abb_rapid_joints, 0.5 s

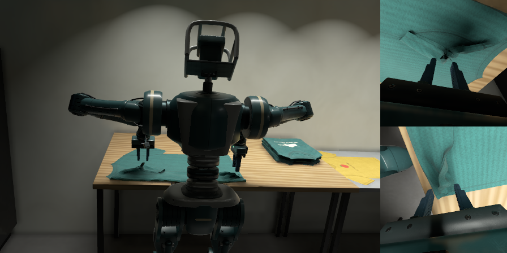R joints 95 61 -124 144 -114 71 -6, 251 -214 72, 0 0 -100, 100 4 0, 45. L joints 92 73 -120 142 -126 69 -103, 312 255 81, 24 0 -97, -1 100 0, 33. Torso joints 448. Base. Camera -1194 193 695, 95 -11 -28, -9 -99 7
T_ROB_R: MoveAbsJ [94.7,61.5,-124.2,143.9,-113.6,70.7,-6.3], vmax, fine, tool0;
T_ROB_R: g_MoveTo 45.5;
T_ROB_L: MoveAbsJ [92.5,73.0,-119.9,142.0,-125.8,69.2,-102.9], vmax, fine, tool0;
T_ROB_L: g_MoveTo 32.6;
Set_torso [448.4];
Set_base [0.0,0.0,0.0];

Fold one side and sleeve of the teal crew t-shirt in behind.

T_ROB_R: MoveAbsJ [93.4,61.4,-124.9,143.2,-115.3,69.9,-6.4], vmax, fine, tool0;
T_ROB_L: MoveAbsJ [90.6,73.5,-120.8,142.6,-131.1,68.1,-101.0], vmax, fine, tool0;
